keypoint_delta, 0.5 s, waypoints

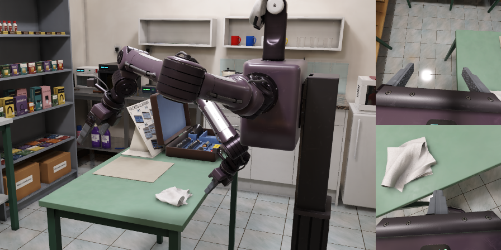R 93 620 1459, -54 81 24, 57 15 80, 0. L -293 314 1162, -53 82 21, 36 0 93, 104. Base. Camera 650, 0 23 97, 100 -2 0

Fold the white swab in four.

R384478472618547449619542449 L500500500 B500500500
